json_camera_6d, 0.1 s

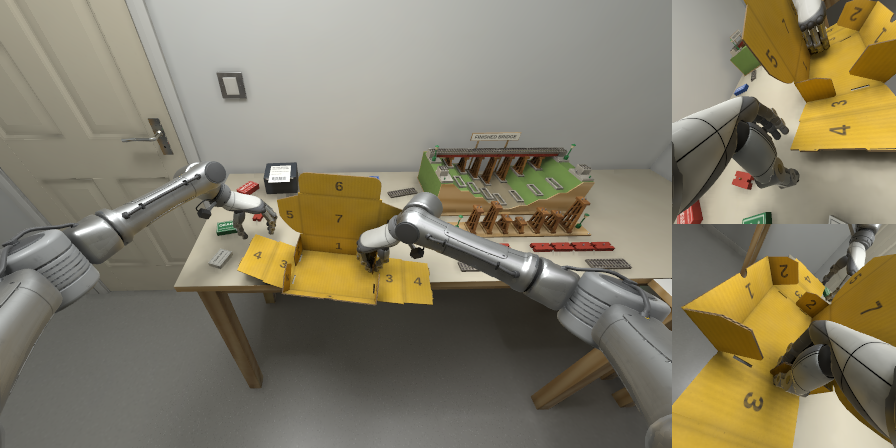R 102 120 788, 8 71 70, -97 -9 20, 0, tips 17 41 134, 23 54 135, 6 54 135, -11 53 131. L -236 25 846, 4 74 67, -93 28 -26, 59, tips 12 -13 134, 25 -88 136, 6 -89 136, -11 -89 131. Base. Camera 1480, 0 -75 -66
{"right": {"position": [0.102, 0.120, 0.788], "rotation": [-0.210, 0.697, -0.686, -0.975, -0.092, 0.204], "gripper": 0.000, "thumb": [0.017, 0.041, 0.134], "index": [0.023, 0.054, 0.135], "middle": [0.006, 0.054, 0.135], "ring": [-0.011, 0.053, 0.131]}, "left": {"position": [-0.236, 0.025, 0.846], "rotation": [0.377, 0.609, -0.697, -0.925, 0.278, -0.258], "gripper": 0.059, "thumb": [0.012, -0.013, 0.134], "index": [0.025, -0.088, 0.136], "middle": [0.006, -0.089, 0.136], "ring": [-0.011, -0.089, 0.131]}, "base": [0.000, 0.000, 0.000]}

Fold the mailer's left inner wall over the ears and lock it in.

{"right": {"position": [0.104, 0.128, 0.794], "rotation": [-0.208, 0.694, -0.689, -0.974, -0.085, 0.208], "gripper": 0.000, "thumb": [0.020, 0.067, 0.123], "index": [0.022, 0.041, 0.129], "middle": [0.006, 0.048, 0.131], "ring": [-0.011, 0.052, 0.130]}, "left": {"position": [-0.237, 0.040, 0.848], "rotation": [0.378, 0.611, -0.696, -0.925, 0.278, -0.259], "gripper": 0.059, "thumb": [0.013, -0.013, 0.134], "index": [0.025, -0.089, 0.135], "middle": [0.006, -0.089, 0.135], "ring": [-0.011, -0.090, 0.131]}, "base": [0.000, 0.000, 0.000]}
